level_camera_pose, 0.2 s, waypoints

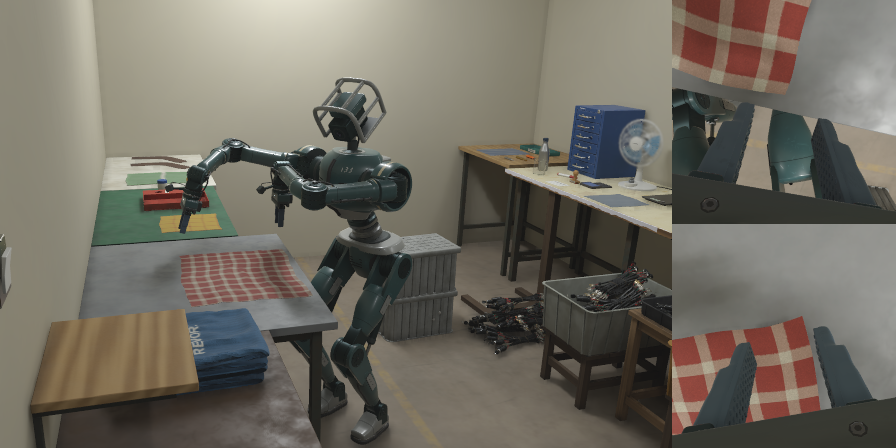R -554 723 2271, -29 95 -10, -31 1 95, 44. L -204 723 2378, -5 100 -2, -30 1 95, 44. Base. Camera 1639, 1 29 96, 100 -2 0
R361681818471595490469501595044 L449681845495600498470501595044 B500500500

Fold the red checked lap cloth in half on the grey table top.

R361687818 L449688845495600498471501596044
